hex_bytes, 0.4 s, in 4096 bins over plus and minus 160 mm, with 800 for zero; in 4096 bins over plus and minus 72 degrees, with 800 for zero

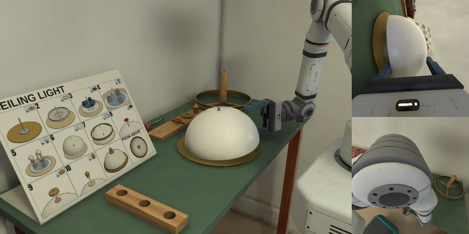R 244 417 1018, -94 9 -33, -9 -100 -3, 87. Base. Camera 497, 0 37 93, 100 1 0

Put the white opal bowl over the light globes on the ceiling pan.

7FD75283985A7FF7FD2F6800800800
